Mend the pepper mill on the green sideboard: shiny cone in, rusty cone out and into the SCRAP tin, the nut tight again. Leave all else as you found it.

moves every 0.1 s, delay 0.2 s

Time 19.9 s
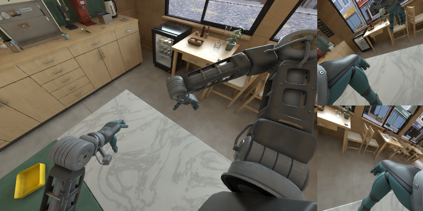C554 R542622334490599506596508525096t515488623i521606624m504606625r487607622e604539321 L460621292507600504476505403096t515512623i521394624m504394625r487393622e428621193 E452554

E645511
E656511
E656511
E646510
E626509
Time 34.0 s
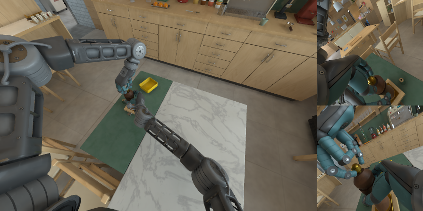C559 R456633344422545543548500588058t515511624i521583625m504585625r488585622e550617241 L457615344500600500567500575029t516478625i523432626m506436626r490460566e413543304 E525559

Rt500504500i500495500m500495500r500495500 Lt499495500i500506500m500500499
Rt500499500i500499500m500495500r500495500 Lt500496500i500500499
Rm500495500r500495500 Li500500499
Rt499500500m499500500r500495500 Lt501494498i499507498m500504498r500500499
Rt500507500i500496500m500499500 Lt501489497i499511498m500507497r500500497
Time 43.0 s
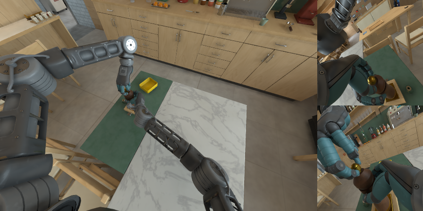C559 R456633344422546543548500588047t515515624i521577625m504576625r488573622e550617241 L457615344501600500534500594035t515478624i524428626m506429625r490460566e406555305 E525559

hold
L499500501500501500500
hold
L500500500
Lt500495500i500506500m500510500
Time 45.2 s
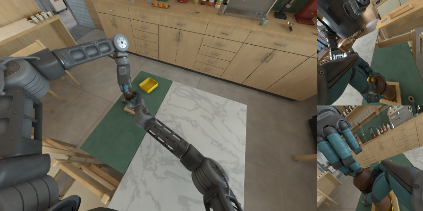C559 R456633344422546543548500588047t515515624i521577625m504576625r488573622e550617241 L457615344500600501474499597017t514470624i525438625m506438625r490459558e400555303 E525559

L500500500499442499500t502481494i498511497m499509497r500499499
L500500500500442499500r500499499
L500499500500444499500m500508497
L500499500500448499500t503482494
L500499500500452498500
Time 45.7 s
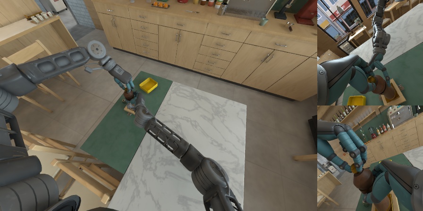C559 R456633344422545543548500588047t515515624i521577625m504576625r488573621e550617241 L457615344499600501403499526016t515470624i525438626m506438625r490457556e378560288 E525559

L500499500500455499500t503484495i497509497m500507497
L500499500500457499500t503485495m500506497
L501499500500458499500t503486496i498509497
L500499500500458499500
L500499500500458499500t503483495i498510497m500507497
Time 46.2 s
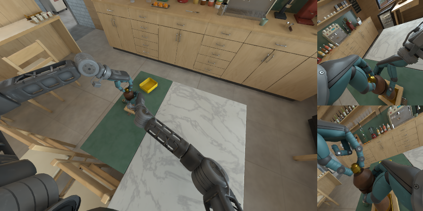C559 R456633344422546543548500588047t515515624i521577625m504576625r488573621e550617241 L457615344500600501416500445017t515470624i524438626m506438625r490457555e366565275 E525559

L500499500500457500500
L500499500499455500500
L500499500499452500500e521485525
L501499500500447500500
L500499500500443500500t503485496e540477538
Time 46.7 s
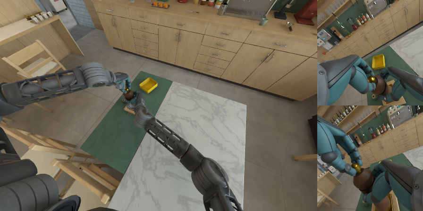C559 R456633344422546543548500588047t515515624i521577625m504576625r488573621e550617241 L457615344501600500479500402017t515469624i524438626m506438625r490457555e368564277 E525559

L500500500499442500500
L500500500499441500500e549478535
L500499500499441501500t502486496i498510497
L500499500499441501500t502487496i498509497m500506498e546489525
L500500499498441501500t502488496m500505498e543486519
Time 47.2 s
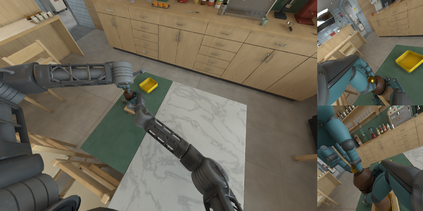C559 R456633344422546543548500588047t515515624i521577625m504576625r488573621e550617241 L457615344502600501573499431017t515470624i524438626m506438625r490457555e387554294 E525559

L500500499498443500500t502489497i499508497e539480513
L501499499499462501500t502487496
L500499499500485501500t502483495i498510497m500507497
Lt503482494i498511496m500508497
Lt503481494
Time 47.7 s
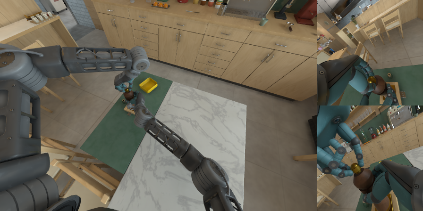C559 R456633344422545543548500588047t515515624i521577625m504576625r488573621e549617241 L457615344500600501599500510017t515470624i524438626m506438625r490457555e406547303 E525559

Lt502485495i498509497m500506497
Lt500494499i499503499m500502499
L500499500500501500500t500501500i500499500m500499500
L500499500500505500500t500503500i500497500m500497500
Rt502517498m500496500r500498500 L500500500500512500500t500505500i500495500m500495500e496495497
L500500500500528500500t499508500i499491500m500491500r500502504
L500500500500545500500t500505500i499493500m500493500r500501505
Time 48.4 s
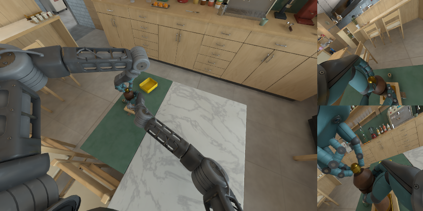C559 R456633344422545543548500588047t515515624i521577625m504576625r488573621e550617241 L457615344500600501600500508021t516472624i525436626m506437625r490457555e406547303 E525559

L500500500500555501500t500502500i499497500r500501505e465499483
L500500500500557501500r500501506
L500499500500557500500r500501505
L500500499500557500500r500501504
L500500499501557500500e451533466
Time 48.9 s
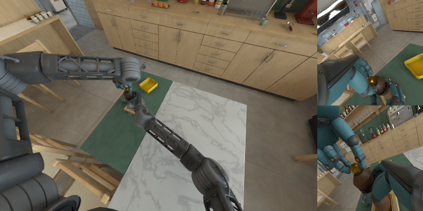C559 R456633344422546543548500588047t515515624i521577625m504576626r488573622e550617241 L457615344500600500576500435034t515478624i523428626m506428625r490459562e393546296 E525559

L500500500501557500500r500500501
L498500501501553500500
L498500501500550500500
L499500501500546500500
L500500501500543500500
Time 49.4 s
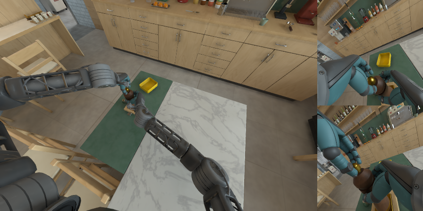C559 R456633344422546543548500588047t515515624i521577625m504576626r488573622e550617241 L457615344500600500485500401034t515478624i523429626m506428625r490460566e370560280 E525559

L499500501500541500500
L499500501500541500500
L500500501500541500500
L500500501501541500500
L500500500501544501500
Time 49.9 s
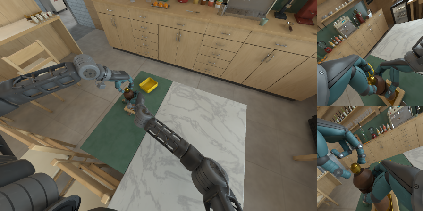C559 R456633344422546543548500588047t515515624i521577625m504576626r488573622e550617241 L457615344500600500419500441034t515478624i523429626m506428625r490460566e366565274 E525559

L500501499500548501500
L501500500500552501500
Rt500517498m500496499r500497499 L500500500500555500500
L500500500500557500500e540490534
L501500500500557501500
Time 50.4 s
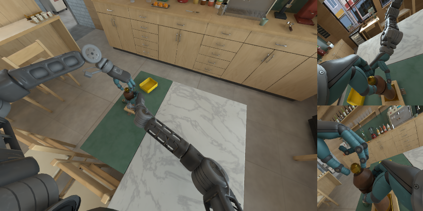C559 R456633344422546543548500588047t515515624i521577625m504576626r488573622e550617241 L457615344500600501402499520034t515478624i523429626m506428625r490460566e375561285 E525559

L501500500500557501500
L500501499500557501500e543492524
L499501500501558501500e540489519
L499499501501558502500
L499500500501557502500e528492510
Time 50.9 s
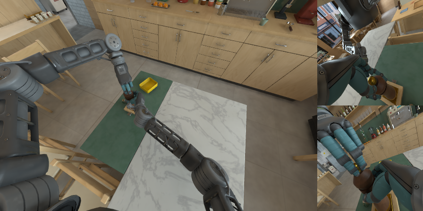C559 R456633344422545543548500588047t515515625i521577625m504576626r488572621e550617241 L457615344501600500467501594034t515478624i523429626m506428625r490460566e396557301 E525559

L500500500501557501500
L499500500501543501500
L500500500501521501500e505495501
hold
hold
